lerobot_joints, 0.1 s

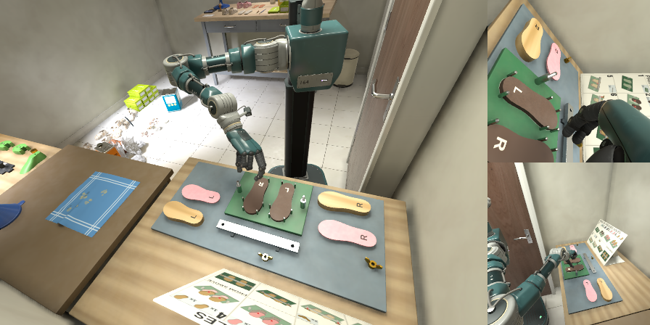R joints 99 86 -103 127 74 -38 -12, 486 -251 120, 38 -13 -91, 60 79 14, 60, tips 15 9 124, 24 84 125, 6 84 125, -10 40 66, -21 39 60. Torso joints 610. Base. Camera 976 -195 647, -71 -10 -70, -2 99 -12
{"j1.pos": 99.2, "j2.pos": 86.4, "j3.pos": -103.3, "j4.pos": 126.6, "j5.pos": 73.8, "j6.pos": -38.3, "j7.pos": -11.6, "grip.pos": 62, "thumb_x.pos": 14.8, "thumb_y.pos": 9.3, "thumb_z.pos": 124.4, "index_x.pos": 23.5, "index_y.pos": 83.9, "index_z.pos": 125.3, "middle_x.pos": 6.4, "middle_y.pos": 84.2, "middle_z.pos": 125.4, "ring_x.pos": -9.8, "ring_y.pos": 40.3, "ring_z.pos": 66.1, "little_x.pos": -21.4, "little_y.pos": 39.5, "little_z.pos": 59.8, "t1.pos": 610.2, "forward.pos": 0.0, "left.pos": 0.0, "turn_left.pos": 0.0}

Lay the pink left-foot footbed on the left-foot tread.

{"j1.pos": 97.3, "j2.pos": 94.0, "j3.pos": -104.1, "j4.pos": 132.7, "j5.pos": 47.9, "j6.pos": -33.3, "j7.pos": 11.8, "grip.pos": 63, "thumb_x.pos": 15.1, "thumb_y.pos": 9.3, "thumb_z.pos": 124.4, "index_x.pos": 23.6, "index_y.pos": 84.3, "index_z.pos": 125.3, "middle_x.pos": 6.3, "middle_y.pos": 84.3, "middle_z.pos": 125.5, "ring_x.pos": -9.8, "ring_y.pos": 40.3, "ring_z.pos": 66.1, "little_x.pos": -21.2, "little_y.pos": 39.5, "little_z.pos": 59.9, "t1.pos": 610.2, "forward.pos": 0.2, "left.pos": -0.1, "turn_left.pos": 0.0}
